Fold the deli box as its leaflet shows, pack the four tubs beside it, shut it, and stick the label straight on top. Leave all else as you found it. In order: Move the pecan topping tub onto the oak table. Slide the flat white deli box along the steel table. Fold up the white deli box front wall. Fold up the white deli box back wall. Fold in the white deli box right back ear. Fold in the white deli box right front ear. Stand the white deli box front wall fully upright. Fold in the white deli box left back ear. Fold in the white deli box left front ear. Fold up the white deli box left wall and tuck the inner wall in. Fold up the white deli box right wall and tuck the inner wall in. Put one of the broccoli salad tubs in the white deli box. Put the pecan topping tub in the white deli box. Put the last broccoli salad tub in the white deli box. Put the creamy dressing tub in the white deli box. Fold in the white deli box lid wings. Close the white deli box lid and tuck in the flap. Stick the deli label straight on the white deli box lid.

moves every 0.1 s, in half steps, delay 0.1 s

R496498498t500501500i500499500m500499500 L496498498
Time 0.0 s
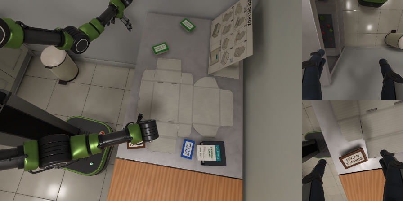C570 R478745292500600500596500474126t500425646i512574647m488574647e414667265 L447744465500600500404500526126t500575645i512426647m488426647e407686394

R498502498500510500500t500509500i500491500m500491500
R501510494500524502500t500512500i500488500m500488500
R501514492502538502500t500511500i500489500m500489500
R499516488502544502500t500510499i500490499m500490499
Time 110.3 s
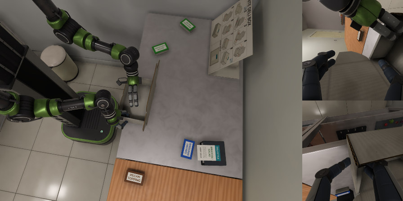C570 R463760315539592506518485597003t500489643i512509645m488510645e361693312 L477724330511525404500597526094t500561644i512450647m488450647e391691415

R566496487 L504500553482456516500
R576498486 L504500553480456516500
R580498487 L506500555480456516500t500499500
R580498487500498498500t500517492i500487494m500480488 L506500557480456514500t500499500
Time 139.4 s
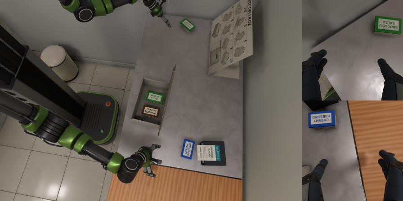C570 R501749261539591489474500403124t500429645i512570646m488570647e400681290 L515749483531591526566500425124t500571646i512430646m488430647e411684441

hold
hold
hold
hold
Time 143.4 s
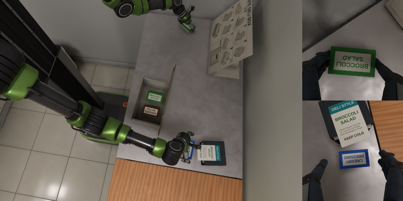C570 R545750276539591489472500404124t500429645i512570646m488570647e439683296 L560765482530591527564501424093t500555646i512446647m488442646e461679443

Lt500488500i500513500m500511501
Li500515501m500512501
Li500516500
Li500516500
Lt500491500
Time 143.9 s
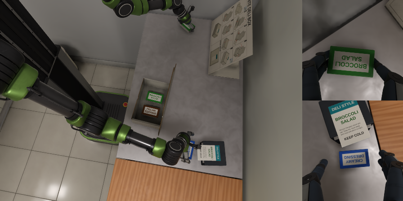C570 R545750276539591488472500404124t500429645i512570646m488570647e439683296 L559765482530591527564501424088t500551646i512446647m488445647e461679443

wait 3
R496498502
hold
hold
R498498500
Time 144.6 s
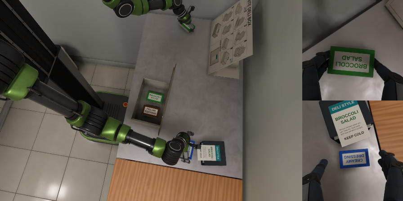C570 R545750276539591488472500404124t500429645i512570646m488570647e439683296 L559765482530591527564501424088t500551646i512446646m488445647e461679443

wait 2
L497480494498500498500
L492462483498502498500
L477452453498508498500
L457454417498516498500t500489500i500513500m500506500
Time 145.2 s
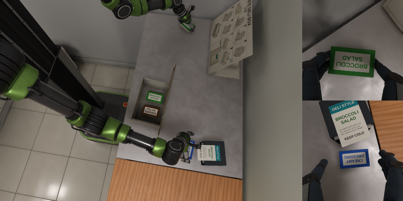C570 R545750277539592488472500404124t500429645i512570646m488570647e439683296 L559761479531592526563500423087t500552646i512448646m488447647e457682440

L440460389500520500500
L435464378500522500500
L435466374500522500500
L435470374500522500500
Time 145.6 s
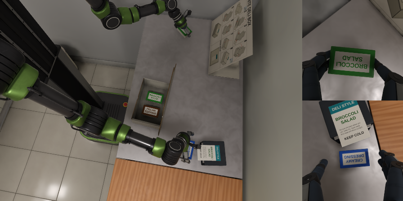C570 R545750276539591488472500404124t500429645i512570646m488570647e439683296 L549755460534591522554500416087t500551646i512447646m488447647e442689430

L435470374500522500500
L435472376500524500500
L435470376500524502500
L433470374500524502500
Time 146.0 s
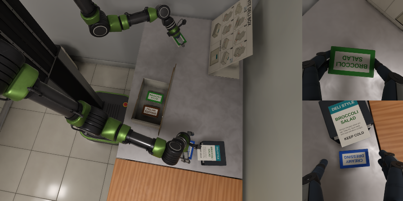C570 R545750276539592488472500404124t500429645i512570646m488570647e439683296 L540751441536591518544501410087t500551646i512447646m488447647e431692424

L433470374500522502500
L433470374498522502500
L435472374498524502500
L437472374498526500500
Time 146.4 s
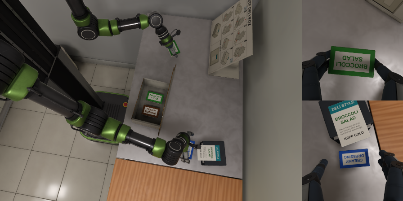C570 R545750276539591489472500404124t500429645i512570646m488570647e439683296 L529746420537592514532501405087t500551646i512447646m488447647e418693420

L442474373498526500500
L444474373498526500500
L448474371498526498500
L450476370498528498500
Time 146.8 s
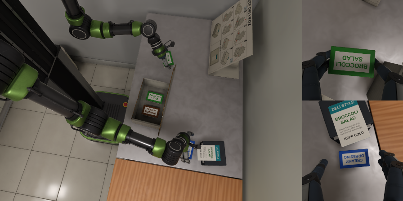C570 R545750276539591489472500404124t500429645i512570646m488570647e439683296 L519742399539592508517501402087t500551646i512447646m488447647e409692420

L452478366498528498500
L457482364498530498500
L459484363496530498500
L463488363496530498500
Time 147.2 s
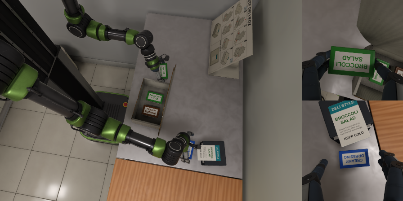C570 R545750276539591489472500404124t500429645i512570646m488570647e439683296 L511738374541591500499501400087t500551646i512447646m488447647e408692424

L465492361498530498500
L467496362498530500500
L469498360500530502500
L470498368500526502500
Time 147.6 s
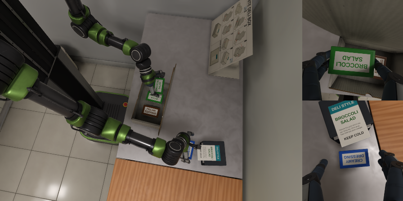C570 R545750276539591488472500404124t500429645i512570646m488570647e439683296 L506738353541591494484501401087t500551646i512447646m488447647e413693423

L478498405500518502500
L488498448498510502500
hold
hold
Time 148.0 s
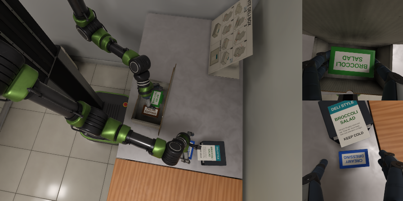C570 R545750276539591489472500404124t500429645i512570646m488570647e439683296 L503738338539591490475501403087t500551646i512447646m488447647e421693418

hold
hold
hold
hold
L498500504
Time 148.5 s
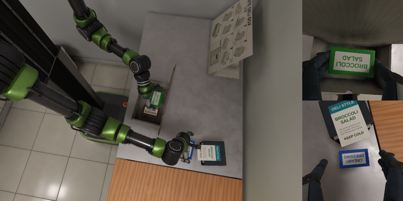C570 R545750276539591489472500404124t500429645i512570646m488570647e439683296 L503738338539591489474500403087t500551646i512447646m488447647e421693418

hold
hold
hold
hold
